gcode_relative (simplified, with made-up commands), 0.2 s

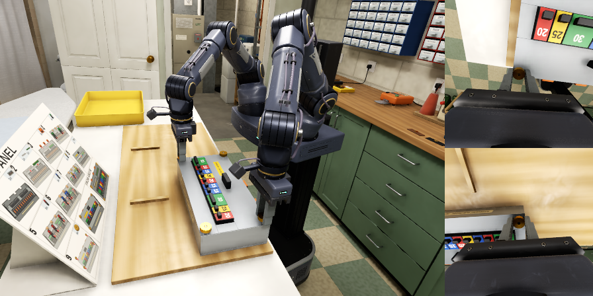R 545 113 93, 0 0 -100, -23 -97 0, 24. L 488 470 93, 0 0 -100, -19 -98 0, 25. Base. Camera 861 850 532, -48 -75 -45, -86 51 6

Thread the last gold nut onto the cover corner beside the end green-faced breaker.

T1 G91 G1 X0.1 Y-0.5 Z-0.1 A0.4 B-0.1 C-24.4 S0.0
T2 G91 G1 X-0.6 Y-0.4 Z-0.3 A0.0 B0.1 C-25.3 S0.0
